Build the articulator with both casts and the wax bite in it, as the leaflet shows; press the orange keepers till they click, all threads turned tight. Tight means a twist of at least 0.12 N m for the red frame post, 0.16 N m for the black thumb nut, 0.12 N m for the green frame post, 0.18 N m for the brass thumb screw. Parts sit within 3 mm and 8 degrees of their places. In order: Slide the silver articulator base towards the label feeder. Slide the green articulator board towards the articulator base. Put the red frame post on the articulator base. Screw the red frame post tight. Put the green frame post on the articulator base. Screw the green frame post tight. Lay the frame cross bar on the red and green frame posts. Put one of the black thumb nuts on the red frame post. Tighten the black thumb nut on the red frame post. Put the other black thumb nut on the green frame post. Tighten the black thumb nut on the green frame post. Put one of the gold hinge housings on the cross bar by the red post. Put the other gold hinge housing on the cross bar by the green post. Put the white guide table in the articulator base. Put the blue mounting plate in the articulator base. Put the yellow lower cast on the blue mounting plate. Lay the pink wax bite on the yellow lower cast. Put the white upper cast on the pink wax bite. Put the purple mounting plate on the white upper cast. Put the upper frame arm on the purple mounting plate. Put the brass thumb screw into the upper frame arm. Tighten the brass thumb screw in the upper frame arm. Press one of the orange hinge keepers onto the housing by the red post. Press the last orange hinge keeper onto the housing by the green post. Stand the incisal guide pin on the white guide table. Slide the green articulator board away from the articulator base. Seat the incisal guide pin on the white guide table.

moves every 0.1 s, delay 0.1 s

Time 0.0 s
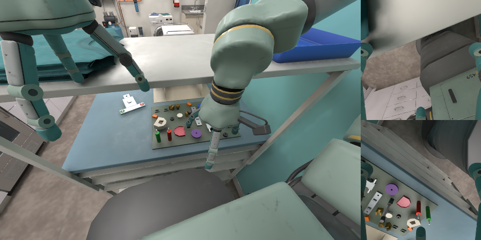C548 R524577300500600500405500470142t500418647i571541647m429541647e585483298 L466533293500600500595500530142t500582647i571459647m429459647e403496271 E482548

R500499499 L500499498
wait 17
Rt500501500i499500500m501500500 L500498499
Rt500509500i492496500m508496500 L500492499
Rt500512500i490494500m510494500 L499486498t500496500i496502500m504502500
Rt500511500i491494500m509494500 L496487492t500488500i489506500m511506500
Rt500507499i491495499m509495499 L491493486500499500500t500488500i490506500m510506500
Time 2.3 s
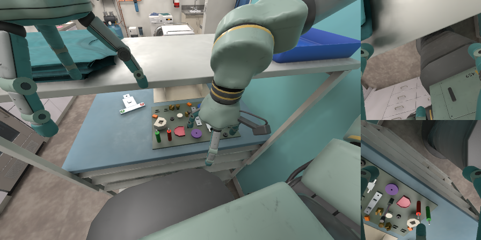C548 R524577300500600500405500470127t500429647i562536647m438536647e585483298 L466531293500600500595500530142t500579647i568461647m432461647e404495270 E482548

Rt500506500i491495500m509495500 L484502479500497500500t500490500i491506500m509506500
Rt500505500i491495500m509495500 L478509475500496500500t500494500i491506500m509506500
Rt500506500i490494500m510494500 L473515472500494500500t500495500i490505500m510505500
Rt500507500i490494500m510494500 L470519471500493500500t500495500i490505500m510505500
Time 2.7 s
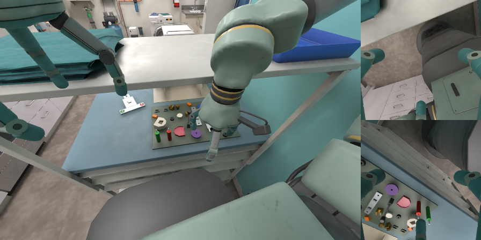C548 R524577300500600500405500470105t500436647i551530647m449530647e585483298 L461531287500600500594500533113t500566647i555469647m445469647e399495267 E482548

Rt500508500i490494500m510494500 L468521472500491500500t500494500i490505500m510505500
Rt500508500i490494500m510494500 L467522473500491500500t500492500i490506500m510506500
Rt500508500i490494500m510494500 L466522475500490500500t500492500i490506500m510506500
Rt500508500i490494500m510494500 L465522476500489500500t500491500i490506500m510506500
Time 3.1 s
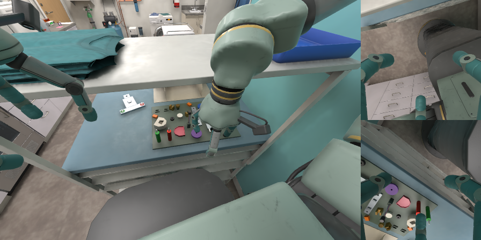C548 R524577300500600500405500470080t500446647i539522647m461522647e585483298 L450539278500600500591500542089t500558647i543475647m457475647e388501261 E482548

Rt500509500i494497500m506497500 L464522477499488500500t500492500i490506500m510506500
Rt500512500i495497500m505497500 L463522478500487500500t500492500i490506500m510506500
Rt500512500i496498500m504498500 L462522480500486501500t500489500i495503500m505503500
Rt500501499i498499499m502499499 L462522482500486501500t500488500i496502500m504502500
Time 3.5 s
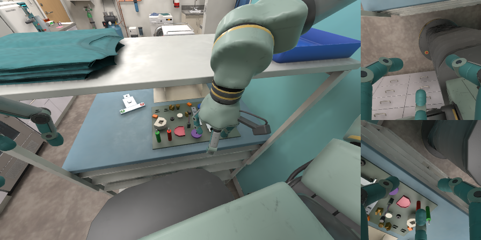C548 R524577301500600500405500470059t500459647i531518647m469518647e586483298 L438546271501600500584499554064t500547647i531482647m469482647e376510251 E482548

Rt500507498i489493496m511493496 L462521483499486501500t500488500
Rt500504500i499499500m501499500 L461521484500486500500t500494498i490506497m510506497
Rt500504501 L460520486500486500500t500497500i499501500m501501500
Rt500501501i500500501m500500501 L460520487500487500500t500498500
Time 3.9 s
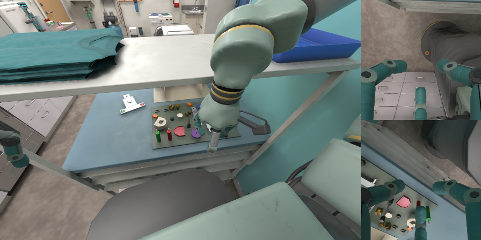C548 R524577301500600500405500470046t500466646i525514646m475514646e586483298 L424554266500600500574500567046t500535646i525485646m475485646e367519238 E482548

Rt500501500i502501500m498501500 L459520489500487501500i504498501m496498501
Ri502501500m498501500 L459519490500487501500
R501499499t500501500 L458518492500487501500
L458518493500488501500
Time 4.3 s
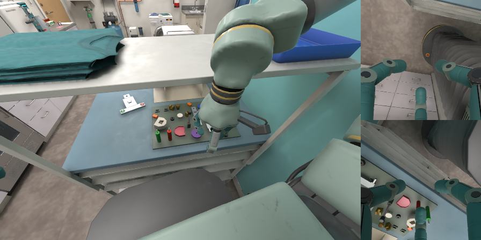C548 R524577301500600500405500470049t500466646i528516646m472516646e586483298 L410561263500600500563500578050t500533647i528484647m472484647e362529223 E482548

L458518494500489501500
L458518495500490501500
L457517497500491500500
L457516498500492501500
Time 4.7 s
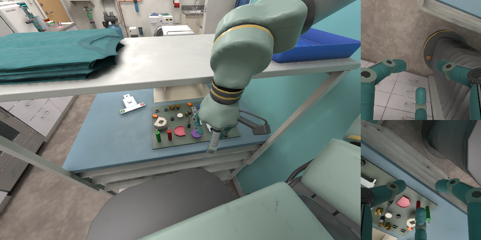C548 R524577301500600500405500470050t500467647i529516646m471516646e586483298 L396568261500600500552500585050t500533647i529484647m471484647e360538211 E482548

L456515500500494501500
L456514500500495501500
L456514501
L456514502
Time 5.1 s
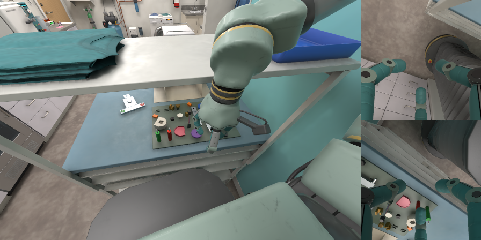C548 R524577301500600500405500470050t500467647i529516646m471516646e586483298 L380573261501600500546500589050t500533647i529484647m471484647e360545203 E482548

L456513502
L457512500
L462509497
L469507493
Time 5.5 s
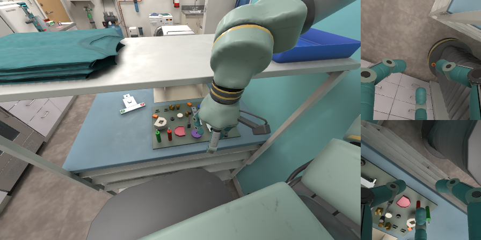C548 R524577301500600500405500470050t500467647i529516646m471516646e586483298 L365578262501600500545500589050t500533647i529484647m471484647e360549199 E482548

L479504490
L488502488
L495499491
hold
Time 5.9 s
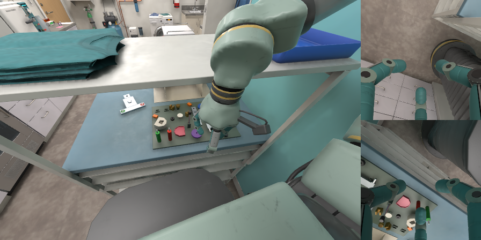C548 R524577301500600500405500470050t500467647i529516646m471516646e586484298 L358580259501600500545500589050t500533647i529484647m471484647e361552196 E482548

hold
hold
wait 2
R502499498
R503498498 L502497498
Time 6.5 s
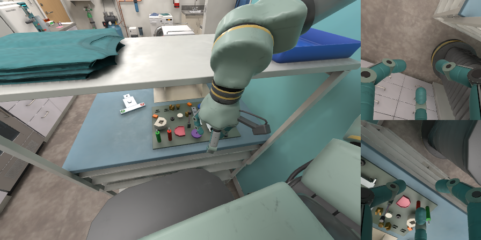C548 R524577301500600500405500470050t500467647i529516646m471516646e586484298 L357580258500600500545500589050t500533647i529484647m471484647e361552196 E482548

L502496498
hold
hold
hold
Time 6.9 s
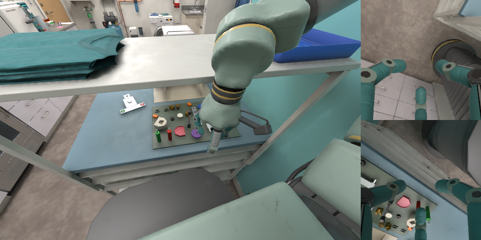C548 R525577300500600500405500470050t500467647i529516646m471516646e586483298 L358580258500600500545500589050t500533647i529484647m471484647e361552196 E482548

hold
R501503499e498504501 L501502499e500504501
R501510499e498511501 L501509499e500511501
R501520499e498520502 L501519499e500520500
R501528499e497526503 L502527499e500526500
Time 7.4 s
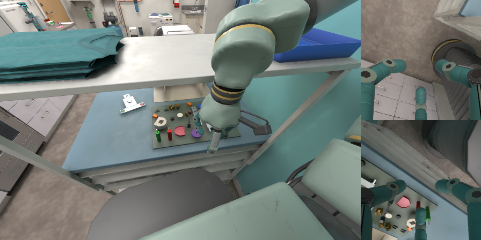C548 R525577300500600500405500470050t500467647i529516646m471516646e586483298 L357580258500600500545500589050t500533647i529484647m471484647e361552196 E482548

R501531499e497529503 L502531499e500529499
R501530500e498529502 L501530499e500529500
R502529500e499529502 L501528499e500529500
R502525499e500527500 L501524499e500527502
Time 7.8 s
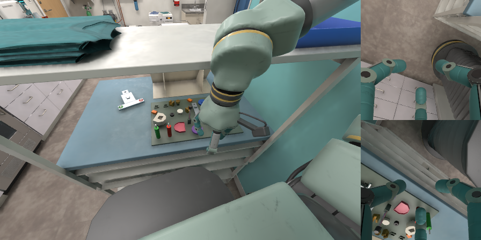C548 R525578300500600500405500470050t500467647i529516646m471516646e585484299 L358581258500600500545500589050t500533647i529484647m471484647e361553195 E482548

R502518499e502525498 L502516499e499522503
hold
hold
hold
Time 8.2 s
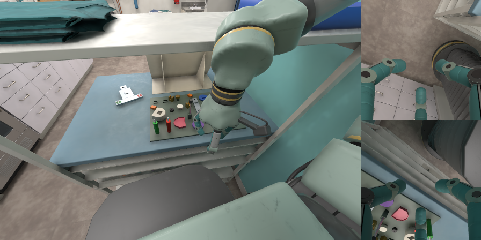C548 R525577300500600500405500470050t500467647i529516646m471516646e586484298 L358580258500600500545500589050t500533647i529484647m471484647e361553196 E482548

L501499499
hold
hold
hold
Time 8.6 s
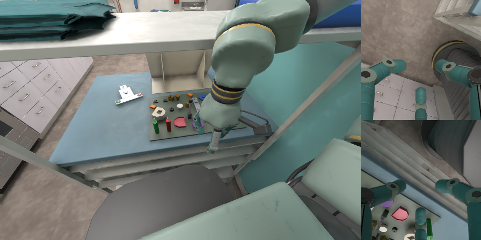C548 R525577301500600500405500470050t500467647i529516646m471516646e586484298 L358580258500600500545500589050t500533647i529484647m471484647e361552196 E482548

B502506495
B506519485
B511533473
B515544465
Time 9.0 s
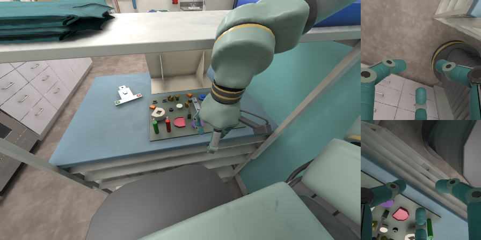C548 R524577301499600500405499470050t500467647i529516646m471516646e584484298 L357579258499600500545500589050t500533647i529484647m471484647e358552196 E482548

B517549461
B516547462
B513538469
B508525480
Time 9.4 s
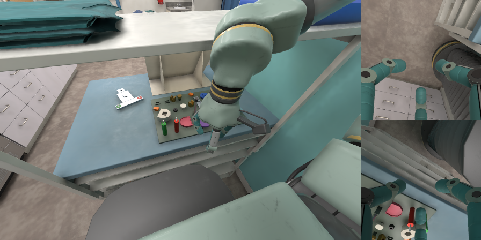C548 R525577301500600500405500470050t500467647i529516646m471516646e588484299 L358580259501600500545500589050t500533647i529484647m471484647e362552196 E483548

hold
hold
hold
hold
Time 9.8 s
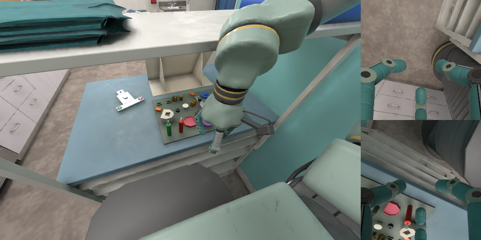C548 R526577300500600500405500470050t500467647i529516646m471516646e589484298 L359579258500600500545500589050t500533647i529484647m471484647e362552196 E483548

hold
hold
hold
hold
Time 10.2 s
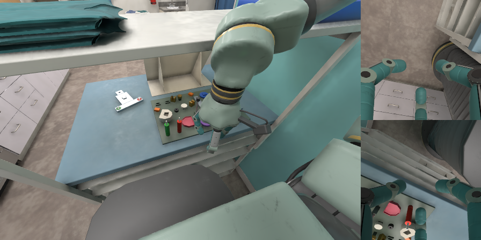C548 R525577301500600500405500470050t500467647i529516646m471516646e586483298 L357580258500600500545500589050t500533647i529484647m471484647e361552196 E482548

hold
hold
hold
hold
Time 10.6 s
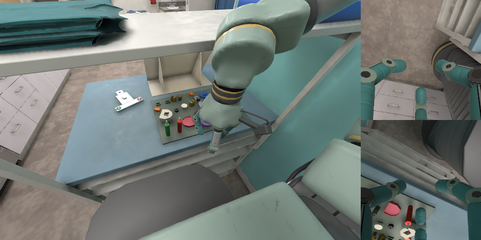C548 R525577301500600500405500470050t500467647i529516646m471516646e586484298 L358579258500600500545500589050t500533647i529484647m471484647e361552196 E482548

hold
hold
R502499497499498501500
R502500496497496502500e503502501
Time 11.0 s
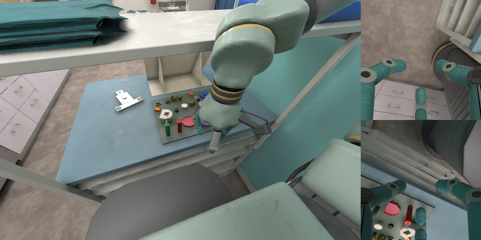C548 R525577301500600500405500470050t500467647i529516646m471516646e586484298 L358580258500600500545500589050t500533647i529484647m471484647e361552196 E482548

R502500494495494503500e505504501
R502500492494492504500e507505501
R501500491493489505500e509506502
R501499489492487506500e511507502
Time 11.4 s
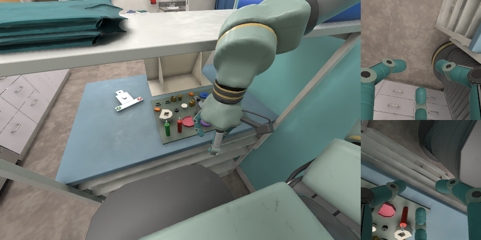C548 R525577299497600495407496465050t500467647i529516646m471516646e588484298 L358580258500600500545500589050t500533647i529484647m471484647e361552196 E482548

R500499488491485508500e512508503
R499498486490484511500e515510503
R498498486489482513500e516511502
R497497485489481515500e517513502
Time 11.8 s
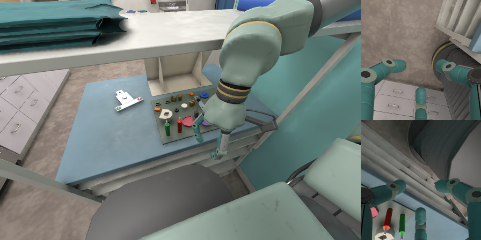C548 R524577295491598484414484451050t500467647i529516646m471516646e592487299 L358580258500600500545500589050t500533647i529484647m471484647e361552196 E482548

R495495486490481517500e518514502
R494493488491480520500e520515502
R493492491491480523500e521516502
R493491493492481526500e521517501
